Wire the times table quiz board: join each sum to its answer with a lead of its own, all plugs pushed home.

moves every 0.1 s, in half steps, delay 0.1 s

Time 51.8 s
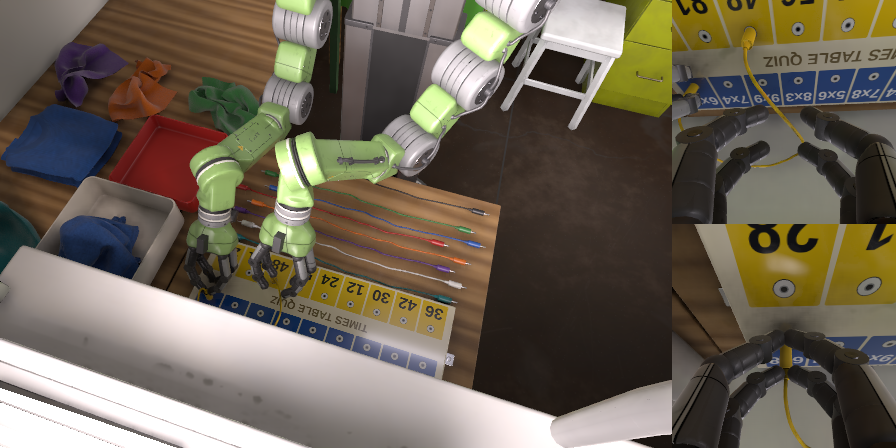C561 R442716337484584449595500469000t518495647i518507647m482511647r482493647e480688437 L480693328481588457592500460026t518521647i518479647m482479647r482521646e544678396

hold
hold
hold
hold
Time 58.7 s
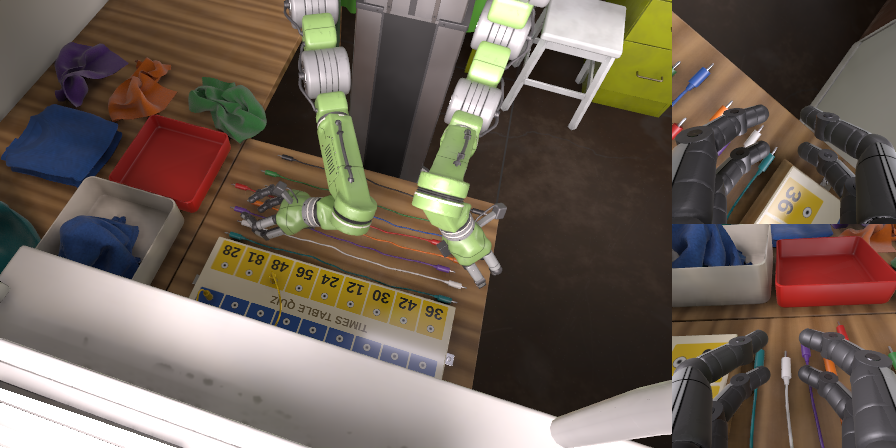C561 R462714377416547527531501595026t518479647i518521647m482521646r482479646e501665434 L579704340549586486531468411026t518521647i518479647m482479647r482521646e577671417

hold
hold
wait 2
L498500504
R498498504
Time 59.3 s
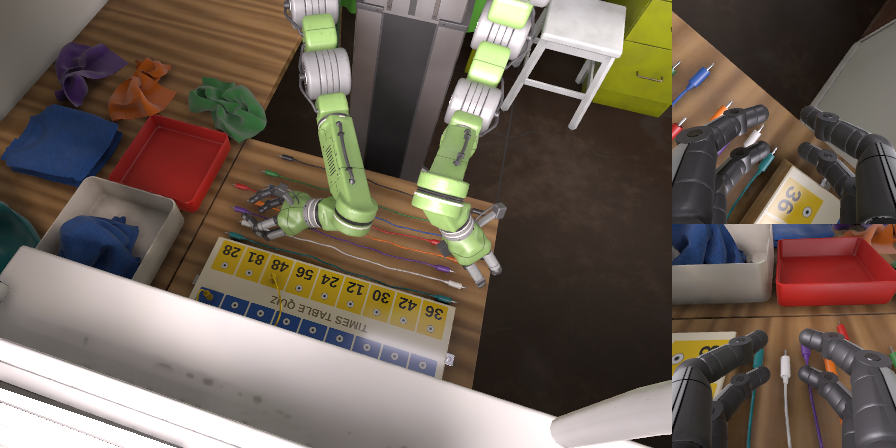C561 R463714377416547527530500595026t518479647i518521647m482521646r482479646e502666434 L579704340550586486531468411026t518521647i518479647m482479647r482521646e577671417

hold
hold
R500500502
R500502502t500503500i500497500m500498500r500502500 L500498502
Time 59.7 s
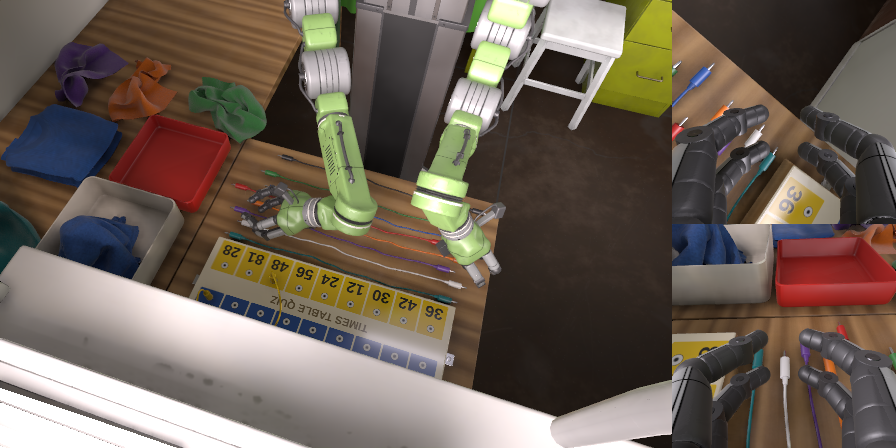C561 R462714377416547527530500595026t518479647i518521647m482521646r482479646e501666434 L579704340550586486531468411026t518521647i518479647m482479647r482521646e577671417

R494510504t500505500i500495500m500496500r500504500
R486520507i500495500m500496500
R482532507502500500500t500501500i500499500m500499500r500501500
R484538507t500506498i500491497m500491497r500509497
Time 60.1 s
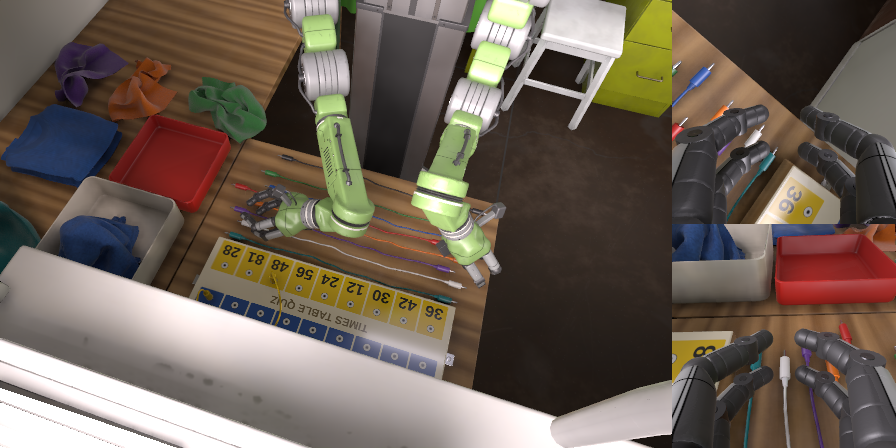C561 R461717378416547527531500595017t518484647i518517647m482517646r482482646e501667435 L579704340549586486531468411026t518521647i518479647m482479647r482521646e577671417

R490538505t500501500i500499500m500498500r500501500
R496536504t500504499i500494498m500495499r500505499
R500526504t500498501i500503501m500503502r500498502
R502516502m500502501
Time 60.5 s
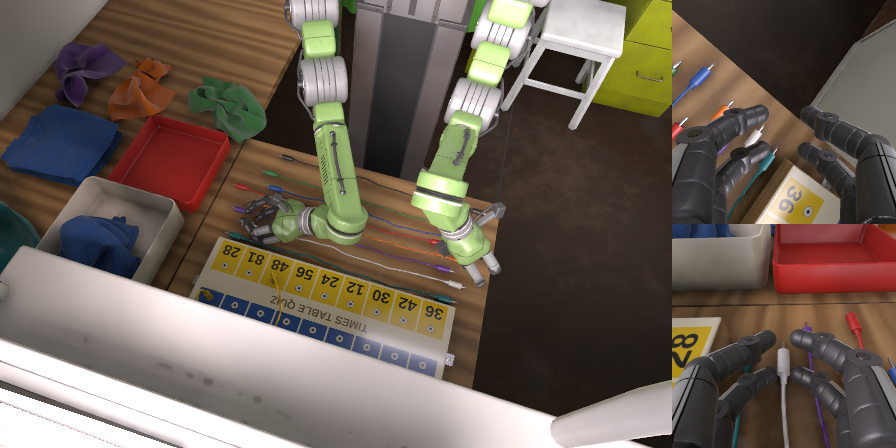C561 R459725379416546528531499595009t518487646i518512645m482513645r482486645e500671434 L579704340550586486531468411026t518521647i518479647m482479647r482521646e577671417

Rr500498501
R500504502
hold
Rr500498501
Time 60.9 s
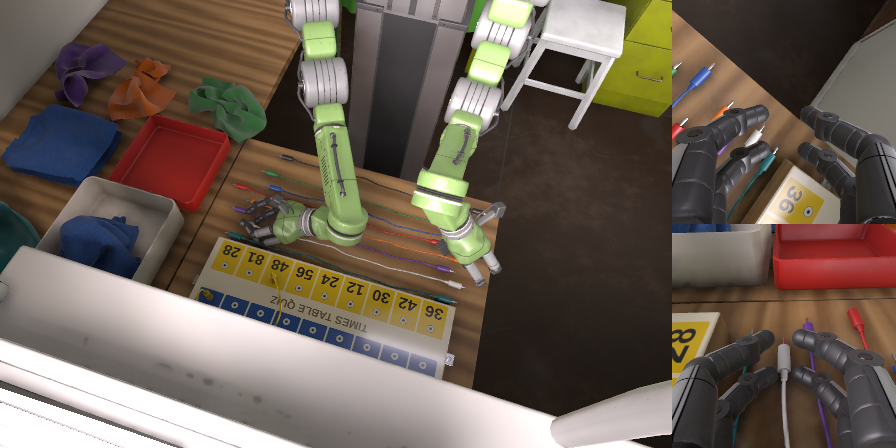C561 R459726378416546527530500595014t518485647i518515646m482515646r482486646e500671433 L579704341549586486531468411026t518521647i518479647m482479647r482521646e577671417

Rt500503500i500498501m500498501r500501501
Rt500505500i500496501m500496501r500504501
Rt500505500i500495500m500495500
Rt500505500i500494500m500494500r500506500
Rt500505500i500494499m500492499r500507499
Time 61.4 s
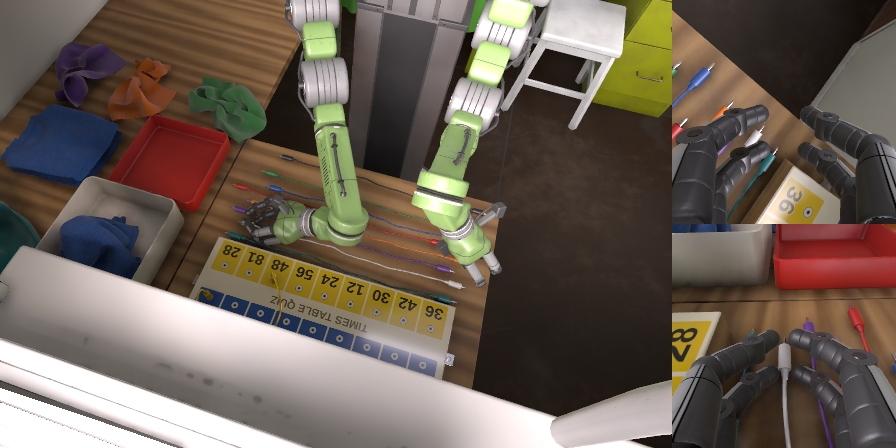C561 R459726378416546527530500595006t518490647i518511647m482514648r482487648e501671433 L579704341549586486531468411026t518521647i518479647m482479647r482521646e577671417

Rt500505500i500494500m500493499r500507499
Ri500495500m500493499r500507499
Rt500503498i500495498m500494497r500508497
R498504508i500495497m500494497
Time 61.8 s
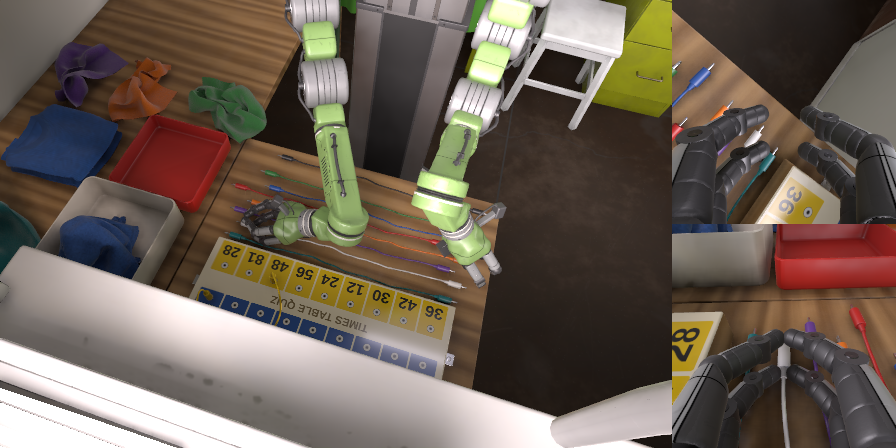C561 R459726378416547527530500595000t518494647i518507648m482509648r482489648e501671433 L579704340549586486531468411026t518521647i518479647m482479647r482521646e577671417

R498500508 L498500502500502498500
R498492506t500504499i500495498m500493498r500509497
R500480504498504498500t500504499r500509497 L498502504500502498500
R502468502492508495500 L496504506502502498500
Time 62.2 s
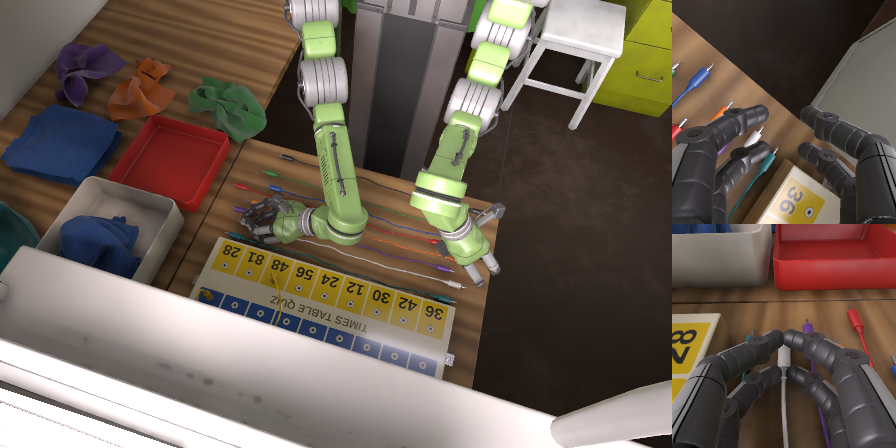C561 R459725379416547527531500595000t518494646i518507647m482509647r482490648e500671434 L579704340550585486530468410026t518521647i518479647m482479647r482521646e577671417

R506464502481514491500i500494498m500493497 L496506506502504496500
R510466503473520488500 L494506506502504496500
R514472503465530482500 L494506506502504496500
R518476503459536479500 L494506506502506494500
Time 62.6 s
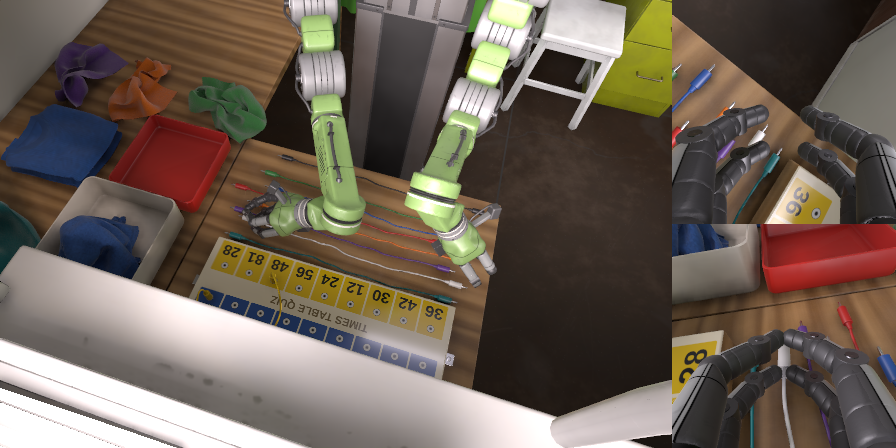C561 R461719379423557528541511590000t518494647i518507647m482509647r482491648e499669436 L578705341552584486527468409026t518521647i518479647m482479647r482521646e577671418

R520480501454538477500 L494506504503510490500
R520482503452538475500 L494506504507516484500
R522484503450540475500 L492506504511524475500
R522486503450540475500 L490506505512530467500
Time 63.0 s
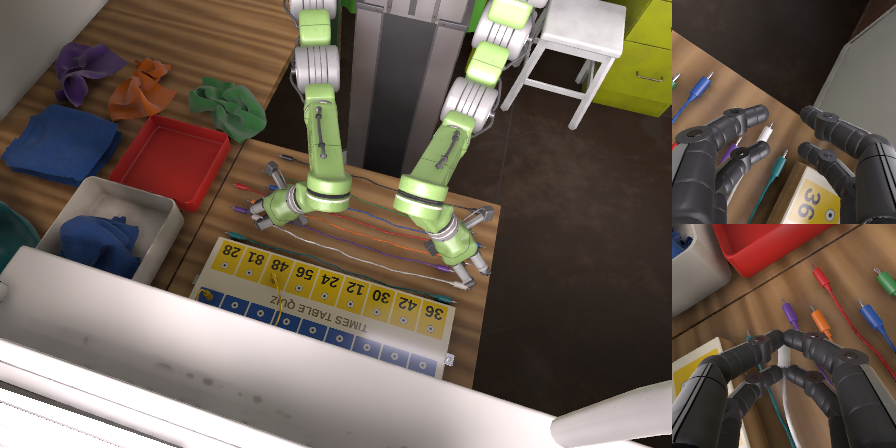C561 R466716379442578524567528569000t518494647i518506647m482509647r482491648e497668440 L577707342558580484516470406026t518521647i518479647m482479647r482521646e576672418

R522486503452540475500 L490506503516538461500
R522486503454538477500 L488508501517542457500
R524488503456536477500 L488512503517542457500
R522488501459534479500 L488516505518540459500
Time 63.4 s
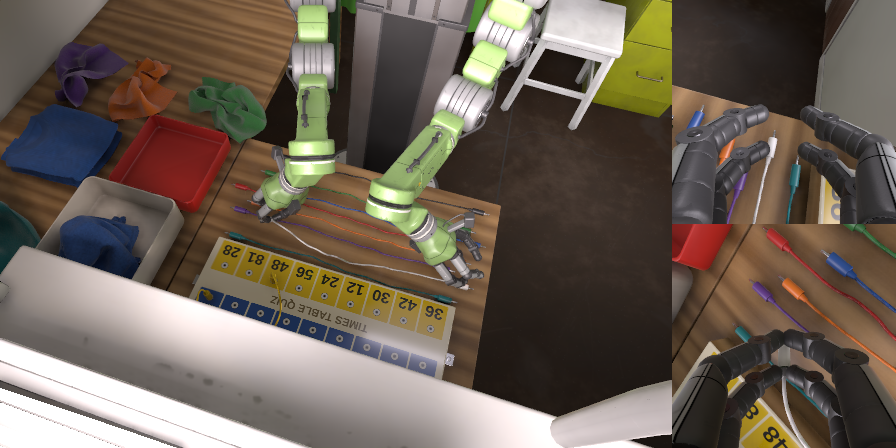C561 R471713378462592508587533536000t518494647i518506647m482509647r482491648e495673448 L575708342573563475482482403026t518521647i518479647m482479647r482521646e574672420

R518490501467526484500 L490522505514534465500
R514494501475520488500 L492526504510528471500
R508498502486512493500 L496526502507518482500
L500522502504510492500
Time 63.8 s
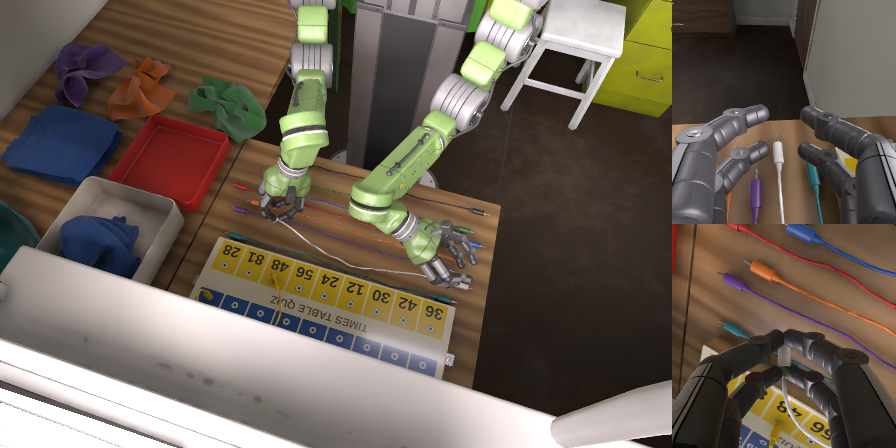C561 R475712378473596492595528513000t518494647i518506647m482509647r482491648e494679454 L573712342579548463458498409026t518521647i518479647m482479647r482521646e573675423

L500512502
hold
L500498502500500500500
R502498502
hold
L500500502
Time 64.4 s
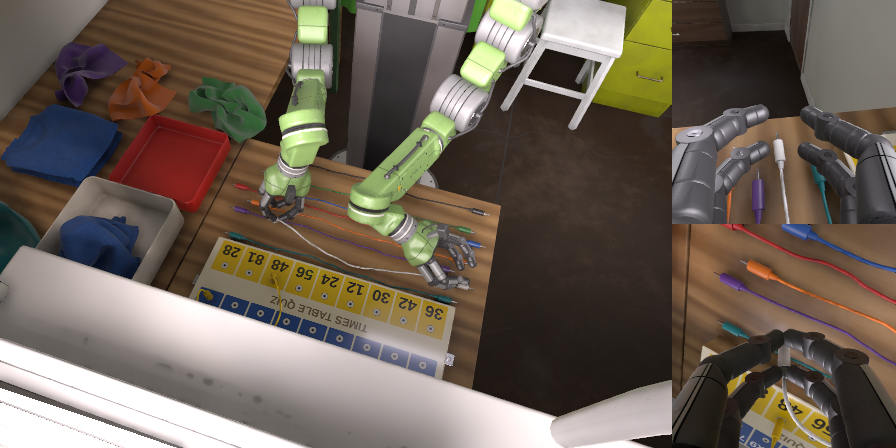C561 R475712378473596492595528512000t518494647i518506647m482509647r482491648e494680455 L573714342579547461456501410026t518521647i518479647m482479647r482521646e573676424

hold
L502506502500498500500t500494500i500505500m500505500r500495500
L504514502498494500500
L504528502498492500500i500505500
L504538502500490502500t500496499i500505499m500506498r500495499
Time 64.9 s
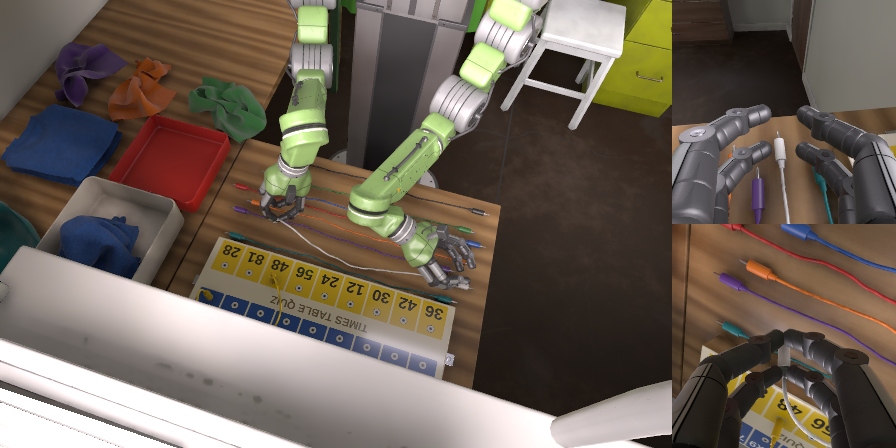C561 R475712378473596492595528512000t518494647i518506647m482509647r482491648e494680455 L573716342580547463458500409019t518517647i518482647m482482647r482518646e573677424

L504542502500492502500t500500499i500501500m500501500r500499500
L504538502t500501500
L502528502500498500500
L500516502
